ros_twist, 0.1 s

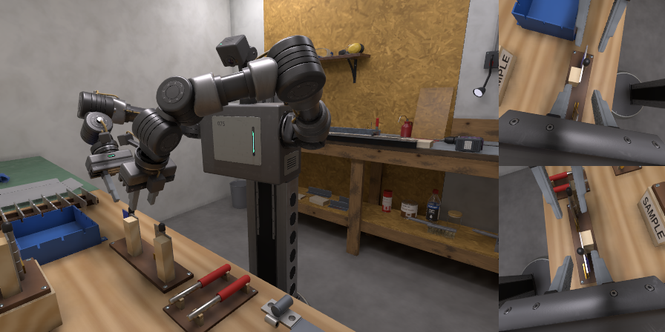R 549 -61 154, 10 60 -80, 99 -17 0, 32. L 563 38 159, -9 -52 -85, -99 16 0, 36. Base. Camera 946 622 406, -79 -55 -25, -57 82 -3

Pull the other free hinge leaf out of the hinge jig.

right_twist: {linear: {x: -0.013, y: -0.125, z: -0.056}, angular: {x: 0.00, y: 0.00, z: 0.00}}
right_gripper: {position: 0.032}
left_twist: {linear: {x: -0.026, y: -0.129, z: 0.009}, angular: {x: 0.00, y: 0.00, z: 0.00}}
left_gripper: {position: 0.036}
cmd_vel: {linear: {x: 0.000, y: 0.000}, angular: {z: 0.00}}
